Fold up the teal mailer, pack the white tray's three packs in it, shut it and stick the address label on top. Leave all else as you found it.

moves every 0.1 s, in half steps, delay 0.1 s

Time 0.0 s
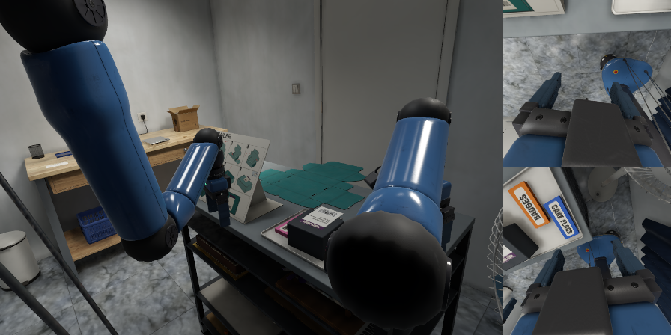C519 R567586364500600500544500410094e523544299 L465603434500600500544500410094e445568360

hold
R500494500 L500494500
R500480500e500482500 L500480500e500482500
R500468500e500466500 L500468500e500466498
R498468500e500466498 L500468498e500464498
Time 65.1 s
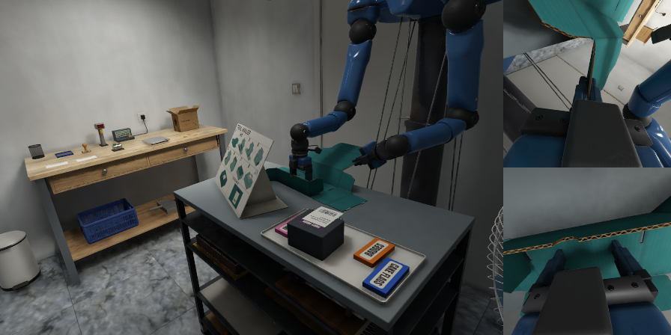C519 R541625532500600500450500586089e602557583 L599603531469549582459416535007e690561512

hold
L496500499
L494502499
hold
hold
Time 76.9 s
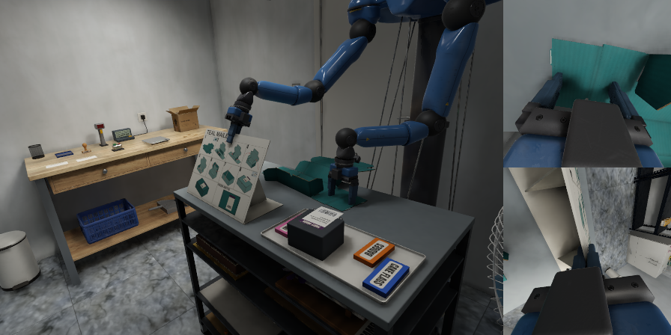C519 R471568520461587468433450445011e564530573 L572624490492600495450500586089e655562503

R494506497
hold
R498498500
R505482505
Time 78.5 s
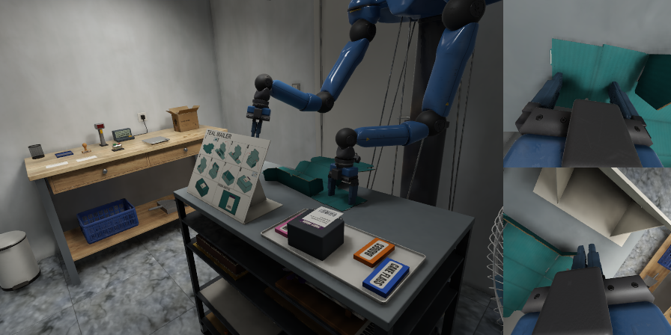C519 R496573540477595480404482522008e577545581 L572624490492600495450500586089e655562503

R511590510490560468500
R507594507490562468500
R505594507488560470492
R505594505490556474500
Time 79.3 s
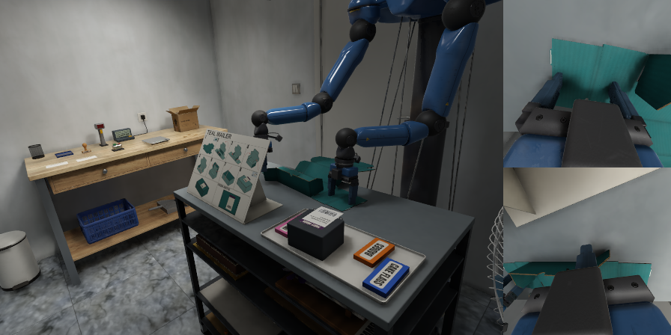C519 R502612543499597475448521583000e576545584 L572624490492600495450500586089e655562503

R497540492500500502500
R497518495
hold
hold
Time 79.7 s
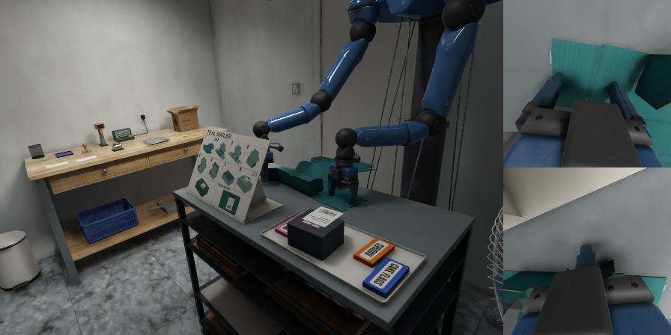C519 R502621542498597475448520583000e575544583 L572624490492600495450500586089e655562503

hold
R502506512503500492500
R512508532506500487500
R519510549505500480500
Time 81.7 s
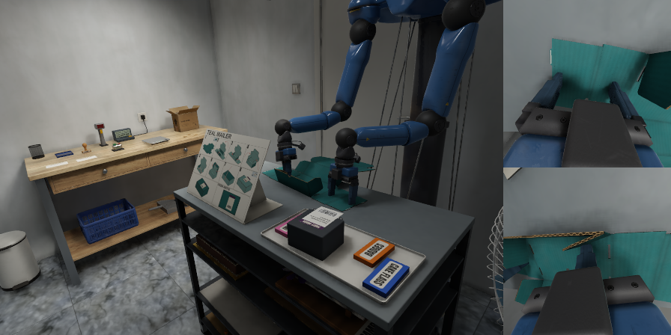C519 R530621543503593464448532579000e601559593 L572624490492600495450500586089e655562503

R551502556500500486500
R532504571491498491500
R504504581484498496500
R478504584480496497500
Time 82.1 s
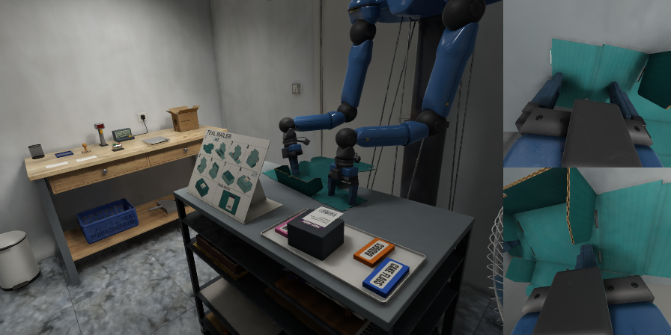C519 R540620557509592461450538577000e610561598 L572624490492600495450500586089e655562503

R460504581478496499500
R456504579478496501500
R469504576478496501500
R504504569484498502500
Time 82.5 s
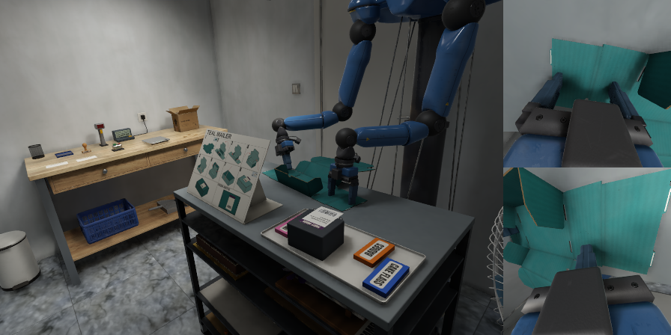C519 R533620576511583446447551568000e606561603 L572624490492600495450500586089e655562503

R538504560490498503500
R563504552492498501500
R573504543494498499500
R568506508499498494500
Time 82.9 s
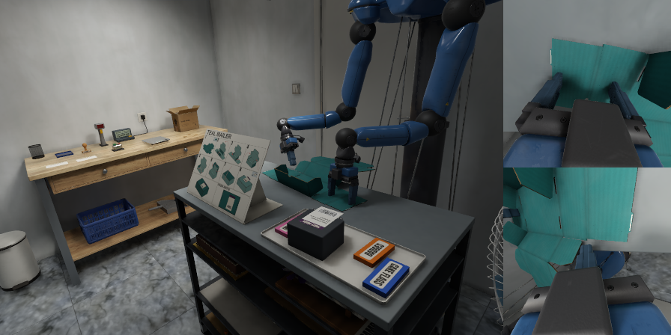C519 R543620590510578438446557562000e611562607 L572624490492600495450500586089e655562503

R553506471504500486500
R520504446512500486500
R485504437518500488500
R454504443521502495500
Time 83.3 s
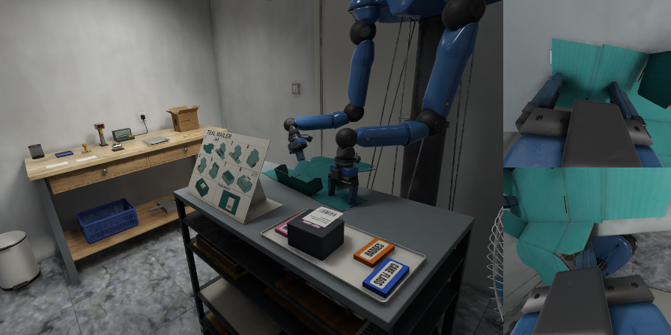C519 R553621583516580442450557565000e621563604 L572624490492600495450500586089e655562503

R439508449526504500500
R442518437532504501500
R459526423535502499500
R484532413531502498500
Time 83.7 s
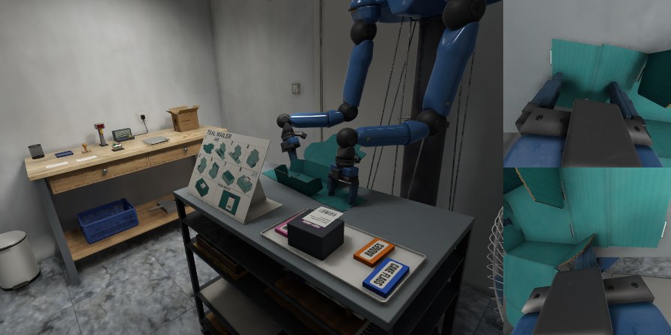C519 R542619573515590459452543576000e612562603 L572624490491599494449500586089e655561503

R502508419523500497500
R529500440512500498500
R542500460
R540504477
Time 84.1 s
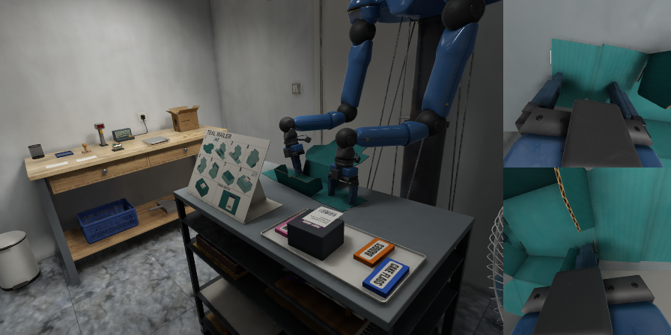C519 R545621558516595473452532582000e610561598 L572624490492600495449500586089e655562503

R528504488
R513504494
hold
hold
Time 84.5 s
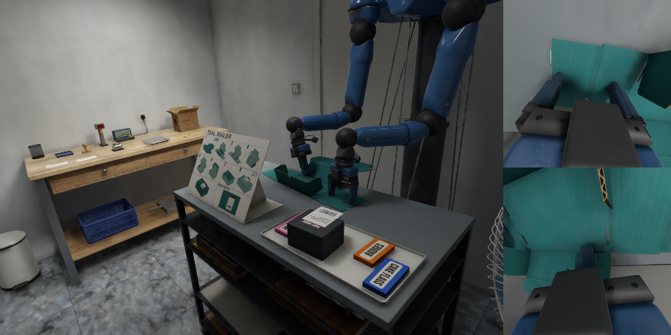C519 R551621556516595472452532582000e616562599 L572624490492600495449500586089e655562503

R494502499500500498500
hold
R490496497
R483484491504500501500
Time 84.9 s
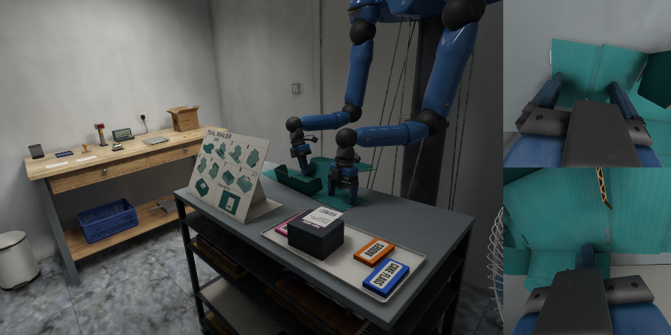C519 R551621556516595472452532582000e616562599 L572624490492600495449500586089e655562503

R479464493507500505510
R480444499508502513509
R483434506507502521518 L499522504500502500484
R490432513507502523500 L497502506
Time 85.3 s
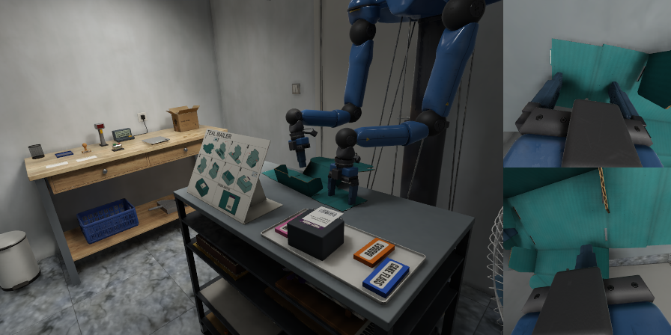C519 R548610556508597476451524584006e615562598 L572624490492600495449500586089e655562503

R495446520506502527520 L492470511500502502460
R498466528503504535500 L484430516502500502460
R503484535500504540536 L473414522506500503460
R504498539498504544500 L457420530514502504460
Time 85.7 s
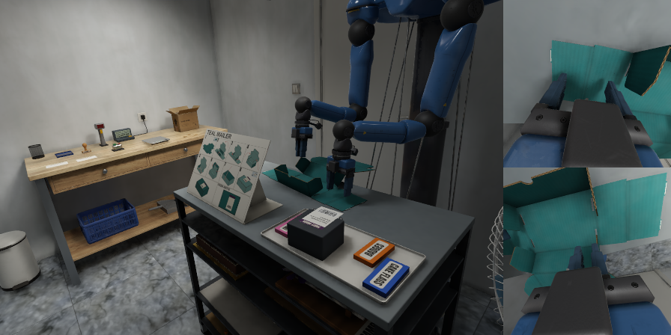C519 R546600561485597480449510586026e625563602 L569615492491600497450499586067e655562503

R504502531499504534500 L444438536518502503460
R500502512500502516500 L434456539516502502460
R496504499 L434480537512500502469
L447504531
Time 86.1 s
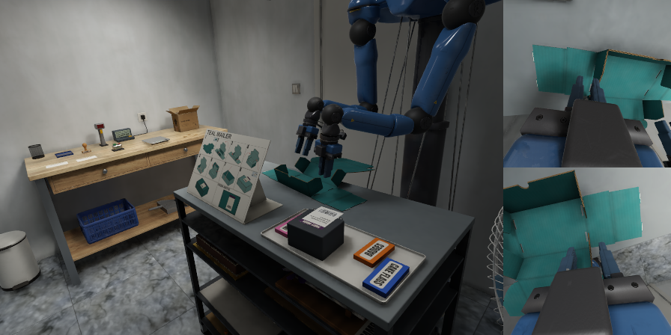C519 R547600566465591480450500586044e639562608 L557602501489599508451488586010e643558503

L469512522502500500500
hold
hold
L504498501
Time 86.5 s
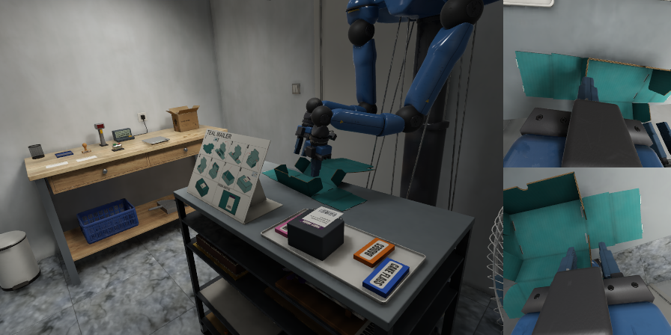C519 R547601566466592480450500586044e639562608 L551604504489599509451486586000e637556503

hold
hold
hold
R502500502
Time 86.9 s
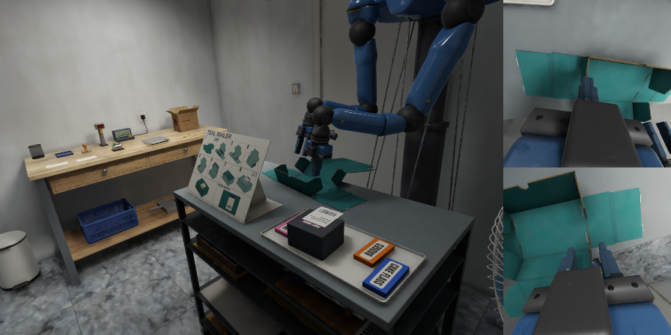C519 R547600566465592480450500586044e639562608 L551603505489599510451486586000e637556503

R506498503 L502498502
R506498503
hold
hold
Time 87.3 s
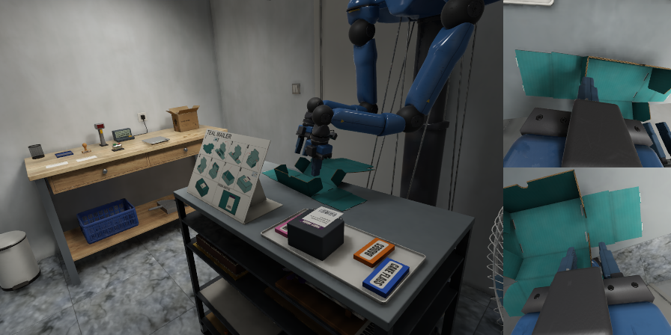C519 R548600566465592480450500586044e640562609 L551603505489599509451486586000e637556503

L500502498
R498504500500500502497
R500512500497500506500
R502524500492500511500
